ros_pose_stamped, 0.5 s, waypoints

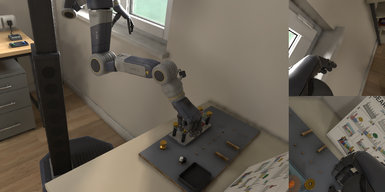R 299 -604 116, 0 0 -100, 57 -82 0, 25, tips 15 27 124, 24 67 125, 6 67 125, -10 40 66, -21 39 60. L 315 178 253, -16 6 -98, -92 34 17, 96, tips 15 12 123, 21 -106 124, 4 -106 125, -13 -107 122, -28 -104 102. Base. Camera -163 -1142 671, 39 76 -53, 91 -41 8
right_pose: {position: {x: 0.2989, y: -0.6044, z: 0.1160}, orientation: {x: -0.955, y: -0.297, z: 0.000, w: 0.002}}
right_gripper: {position: 0.0247}
right_thumb: {thumb_x: 0.0147, thumb_y: 0.0274, thumb_z: 0.1241}
right_index: {index_x: 0.0236, index_y: 0.0674, index_z: 0.1255}
right_middle: {middle_x: 0.0063, middle_y: 0.0668, middle_z: 0.1251}
right_ring: {ring_x: -0.0100, ring_y: 0.0402, ring_z: 0.0662}
right_little: {little_x: -0.0214, little_y: 0.0393, little_z: 0.0598}
left_pose: {position: {x: 0.3148, y: 0.1778, z: 0.2525}, orientation: {x: 0.571, y: -0.816, z: -0.072, w: 0.051}}
left_gripper: {position: 0.0960}
left_thumb: {thumb_x: 0.0150, thumb_y: 0.0121, thumb_z: 0.1231}
left_index: {index_x: 0.0211, index_y: -0.1057, index_z: 0.1242}
left_middle: {middle_x: 0.0040, middle_y: -0.1062, middle_z: 0.1253}
left_ring: {ring_x: -0.0125, ring_y: -0.1069, ring_z: 0.1216}
left_little: {little_x: -0.0281, little_y: -0.1044, little_z: 0.1022}
base: {forward: 0.0000, left: 0.0000, turn_left: 0.000}

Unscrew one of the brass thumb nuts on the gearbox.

right_pose: {position: {x: 0.3228, y: -0.5677, z: 0.1125}, orientation: {x: -1.000, y: -0.012, z: -0.001, w: 0.000}}
right_gripper: {position: 0.0253}
right_thumb: {thumb_x: 0.0147, thumb_y: 0.0267, thumb_z: 0.1243}
right_middle: {middle_x: 0.0062, middle_y: 0.0672, middle_z: 0.1252}
right_ring: {ring_x: -0.0100, ring_y: 0.0402, ring_z: 0.0664}
right_little: {little_x: -0.0211, little_y: 0.0393, little_z: 0.0600}
left_pose: {position: {x: 0.3148, y: 0.1777, z: 0.2525}, orientation: {x: 0.571, y: -0.816, z: -0.071, w: 0.051}}
